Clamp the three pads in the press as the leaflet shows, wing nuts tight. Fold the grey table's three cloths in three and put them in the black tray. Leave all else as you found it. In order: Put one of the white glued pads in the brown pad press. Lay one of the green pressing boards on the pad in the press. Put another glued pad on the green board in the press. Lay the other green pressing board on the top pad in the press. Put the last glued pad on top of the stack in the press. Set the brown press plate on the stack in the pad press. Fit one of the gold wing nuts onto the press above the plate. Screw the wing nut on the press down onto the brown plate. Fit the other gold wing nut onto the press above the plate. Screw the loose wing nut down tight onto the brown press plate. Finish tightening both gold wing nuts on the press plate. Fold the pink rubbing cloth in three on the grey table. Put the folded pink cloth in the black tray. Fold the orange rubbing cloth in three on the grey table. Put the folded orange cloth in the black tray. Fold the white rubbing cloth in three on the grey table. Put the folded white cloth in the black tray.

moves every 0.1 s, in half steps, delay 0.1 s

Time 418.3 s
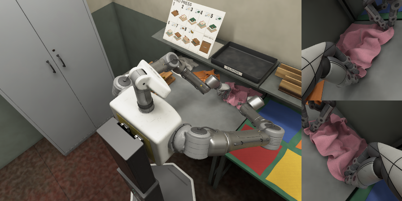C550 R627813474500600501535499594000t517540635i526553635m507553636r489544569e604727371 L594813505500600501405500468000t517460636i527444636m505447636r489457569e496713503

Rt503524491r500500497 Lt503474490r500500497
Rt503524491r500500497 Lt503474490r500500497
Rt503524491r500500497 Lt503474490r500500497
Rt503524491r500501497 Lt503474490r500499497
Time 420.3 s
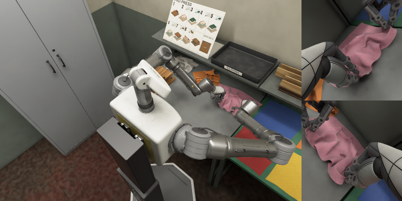C550 R613804460500600501536499593000t517540635i526552635m509552636r489547560e607725352 L580804491500600501405500467000t517458635i526444636m504448635r489453560e486707512

Rt503524491 Lt503475490
Rt503524491 L498498500t503475490
Rt503524491 Lt503475490
Rt503524491 Lt503475490
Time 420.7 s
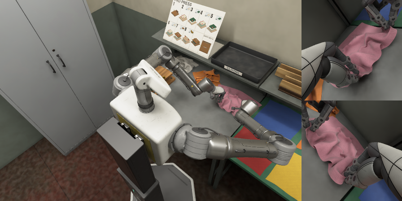C550 R613805460500600500535500594000t517540635i526552635m509552636r489547560e607725352 L580804491500600500405500467000t517458635i526444636m504448635r488453560e486706512

R492490499t503524491 L490490500t503475490
R480474499500498500500t503524491 L477474502t503475490
R468456499t503524491 L464456508500502500500t503475490
R460444497498496500500t503524491e512464500 L454446508498506500500t503475490
R454438496498494500500t503524491 L447440511498506500500t503475490e461442528
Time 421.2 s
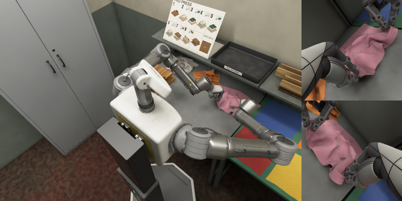C550 R609799460500600501534499594000t517540635i526552635m509552636r489547560e609721351 L575798492500600501405500468000t517458635i526444636m504448635r488453560e480700517

R452432496500494500500t503524491 L443434513500506500500t503475490
R450430496500494500500t503524491 L443430513500506502500t503475490
R448428495500494502500t503524491 L441430510500506502500t503475490
R452426496498494502500t503524491 L443428513500506502500t503475490
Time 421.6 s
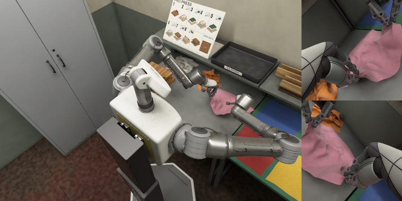C550 R600787459500600501531499595000t517540635i526552635m509552636r489547560e610715350 L565787494501600501404501472000t517458635i526444636m504448635r488453560e472691521

R458422497498494500500t503524491 L445426513500506502500t503475490e451424512
R464418500500494500500t503524491 L453422514498506502500t503475490
R472416499500492500500t503524491e509444510 L461418514498506502500t503475490
R478416500t503524491e509438510 L465416514500506502500t503475490
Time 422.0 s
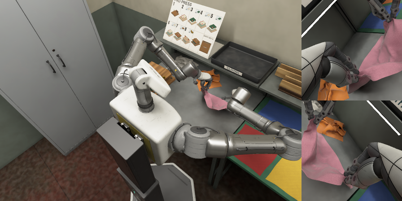C550 R591769459500600501526499596000t517540635i526552635m509552636r489547560e612704350 L554770497501600500403501477000t517458635i526444636m504448635r488453560e458672525

R482418501498494502500t503524491 L469416513500506502500t503475490
R484424501498494502500t503524491 L471420513500506502500t503475490
R488428502500494500500t503524491 L475426514t503475490
R488436502500496500500t503524491 L478434510500504502500t503475490e475434482
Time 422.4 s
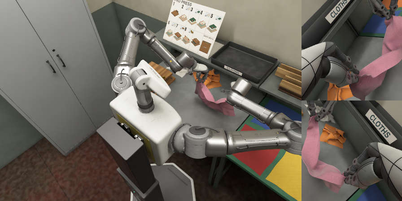C550 R588753459500600500522500598000t517540635i526552635m509552636r489547560e613692350 L548753500500600500402500481000t517458635i526444636m504448635r488453560e449658523

R488444500500496500500t503524491 L480442509500504502500t503475490e481440481
R490452500500496500500t503524491 L485450508500504500500t503475490e483450483
R492458501t503524491 L487460506500504500500t503475490
R494472499t503524491 L489472504t503475490
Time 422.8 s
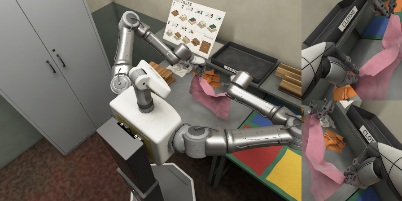C550 R586742459500600500519500598000t517540635i526552635m509552636r489547560e613686351 L544742502500600500401500483000t517458635i526444636m504448635r488453560e443647519

R496486499t503524491 L494486501t503475490
Rt503524491 Lt503475490
R498498500500498500500t503524491 Lt503475490
Rt503524491 Lt503475490
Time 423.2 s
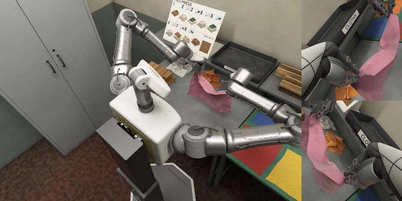C550 R585740460500600500519500598000t517540635i526552635m509552636r489547560e613685351 L544739503500600500401500484000t517458635i526444636m504448635r488453560e443646518

R498498498t503524491 Lt503475490
Rt503524491 Lt503475490
Rt503524491 Lt503475490
Rt503524491 L498498498t503475490
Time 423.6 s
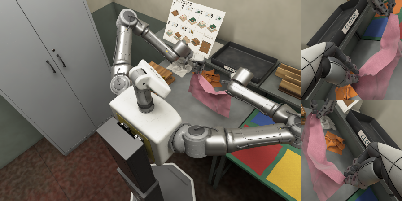C550 R585740460500600500519500598000t517540635i526552635m509552636r489547560e613685351 L544739503500600500401500484000t517458635i526444636m504448635r488453560e443646518

Rt503524491 Lt503475490
Rt503524491 L500498498t503475490
Rt503524491 Lt503475490
Rt503524491 L498498498t503475490
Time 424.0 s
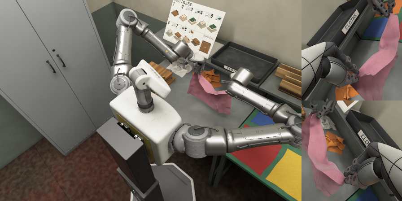C550 R585740460500600500519500598000t517540635i526552635m509552636r489547560e613685351 L544739503500600500401500484000t517458635i526444636m504448635r488453560e443646518

Rt503524491 Lt503475490
Rt503524491 Lt503475490
Rt503524491 Lt503475490
Rt503524491 Lt503475490
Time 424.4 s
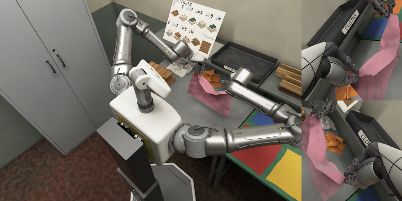C550 R585740460500600500519500598000t517540635i526552635m509552636r489547560e613685351 L544739503500600500401500484000t517458635i526444636m504448635r488453560e443646518

Rt503524491 Lt503475490
Rt503524491 Lt503475490
Rt503524491 Lt503475490
Rt503524491 Lt503475490
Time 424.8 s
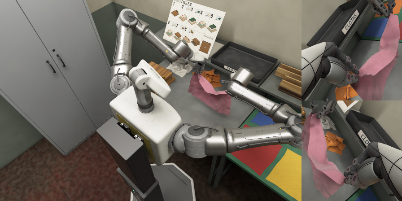C550 R585740460500600500519500598000t517540635i526552635m509552636r489547560e613685351 L544739503500600500401500484000t517458635i526444636m504448635r488453560e443646518

Rt503524491 Lt503475490
Rt503524491 Lt503475490
Rt503524491 Lt503475490
Rt503524491 Lt503475490
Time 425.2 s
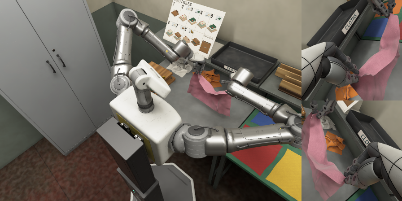C550 R585740460500600500519500598000t517540635i526552635m509552636r489547560e613685351 L544739503500600500401500484000t517458635i526444636m504448635r488453560e443646518

Rt503524491 Lt503475490
Rt503524491 Lt503475490
Rt503524491 Lt503475490
Rt503524491 Lt503475490
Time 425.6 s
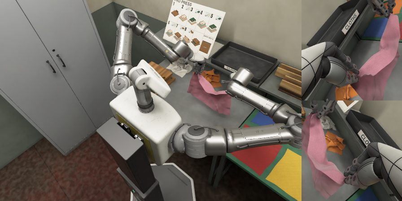C550 R585740460500600500519500598000t517540635i526552635m509552636r489547560e613685351 L544739503500600500401500484000t517458635i526444636m504448635r488453560e443646518

Rt503524491 Lt503475490
Rt503524491 Lt503475490
Rt503524491 Lt503475490
Rt503524491 Lt503475490
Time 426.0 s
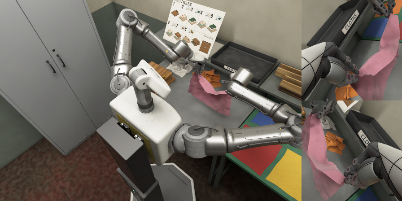C550 R585740460500600500519500598000t517540635i526552635m509552636r489547560e613685351 L544739503500600500401500484000t517458635i526444636m504448635r488453560e443646518

Rt503524491 Lt503475490
Rt503524491 Lt503475490
Rt503524491 Lt503475490
Rt503524491 Lt503475490
R502502498502502498500t503524491 L498502502501498496500t503475490
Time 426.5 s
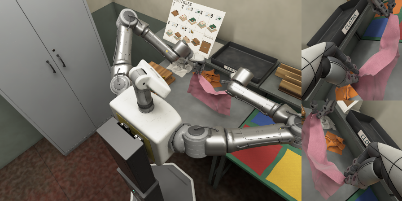C550 R585740460500600500519500598000t517540635i526552635m509552636r489547560e613685351 L544739503500600500401500484000t517458635i526444636m504448635r488453560e443646518

R509510497509504497500t503524491 L496510510501498492500t503475490
R517518497515504496500t503524491 L495518517502496486500t503475490
R521522495519506495500t503524491 L496524522505494481500t503475490
R525526494521508495500t503524491 L496528526506492477500t503475490
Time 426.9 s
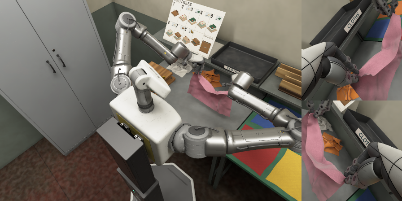C550 R589743460502600509522491597000t517540635i526551635m509552636r489547560e613690346 L544743506509600503402509481000t517458635i526444636m504448635r488453560e438656523

R527528494523508494500t503524491 L495530528504492476500t503475490
R527530494523506494500t503524491 L493528527504494476500t503475490
R523528494521506493500t503524491 L494528525504494476500t503475491
R521524493519506495500t503524491 L496524524504494478500t503475491
